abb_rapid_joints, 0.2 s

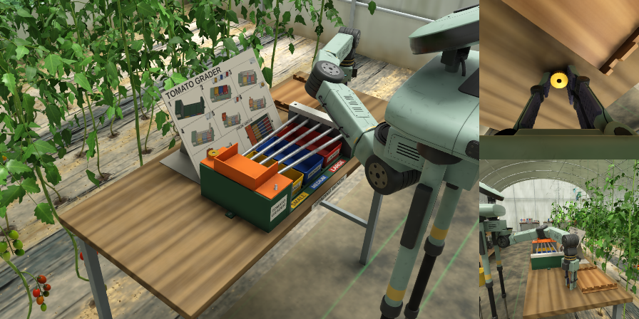R joints 21 105 102 58 71 88 -110, 655 -499 22, 0 0 -100, 54 -84 0, 28. Torso joints 608. Base. Camera -114 1033 957, 51 -62 -59, -77 -64 0
MoveAbsJ [20.7,104.6,102.1,58.3,71.3,87.8,-109.8], vmax, fine, tool0;
g_MoveTo 27.9;
Set_torso [608.4];
Set_base [0.0,0.0,0.0];

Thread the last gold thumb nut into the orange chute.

MoveAbsJ [20.7,106.8,101.0,57.6,70.1,90.0,-110.3], vmax, fine, tool0;
g_MoveTo 0.0;
